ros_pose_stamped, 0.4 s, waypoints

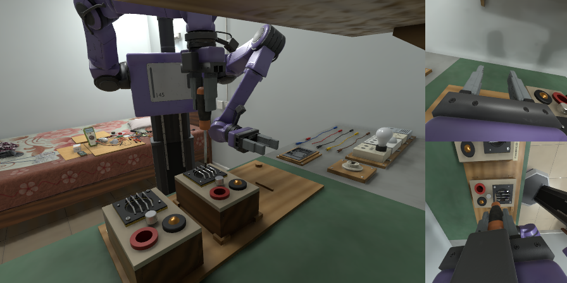R 548 1 1105, -1 0 -100, -88 -48 0, 30. L 525 196 963, 94 35 -6, 35 -94 0, 54. Camera 1036 -143 1184, -90 30 -32, 32 95 -4
right_pose: {position: {x: 0.5482, y: 0.0007, z: 1.1050}, orientation: {x: 0.859, y: -0.512, z: -0.004, w: 0.000}}
right_gripper: {position: 0.0296}
left_pose: {position: {x: 0.5253, y: 0.1957, z: 0.9627}, orientation: {x: -0.716, y: -0.130, z: -0.676, w: 0.120}}
left_gripper: {position: 0.0537}

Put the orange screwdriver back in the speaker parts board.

right_pose: {position: {x: 0.5716, y: -0.0077, z: 1.0972}, orientation: {x: 0.868, y: -0.497, z: -0.001, w: -0.001}}
right_gripper: {position: 0.0002}
left_pose: {position: {x: 0.5207, y: 0.1189, z: 1.0260}, orientation: {x: -0.715, y: -0.130, z: -0.676, w: 0.120}}
